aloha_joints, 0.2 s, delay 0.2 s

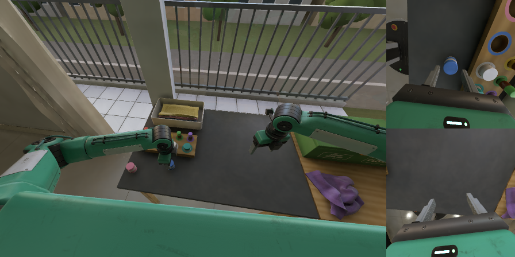R joints 70 60 -85 124 74 -85 51, 456 -261 180, 0 0 -100, 23 -97 0, 80. L joints 48 42 -79 120 55 -90 -15, 419 150 70, 0 0 -100, 100 1 0, 55. Torso joints 640. Base. Head 5 52. Camera 129 6 721, 61 5 -79, 9 -100 0
[0.841, 0.732, -1.374, 2.091, 0.960, -1.563, -0.258, 0.50, 1.222, 1.043, -1.483, 2.167, 1.298, -1.489, 0.892, 0.73, 0.640, 0.000, 0.000, 0.000, 0.088, 0.908]

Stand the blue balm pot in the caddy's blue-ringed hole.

[0.834, 0.731, -1.378, 2.084, 0.952, -1.556, -0.260, 0.50, 1.222, 1.043, -1.483, 2.167, 1.298, -1.489, 0.892, 0.73, 0.640, 0.000, 0.000, 0.000, 0.088, 0.908]
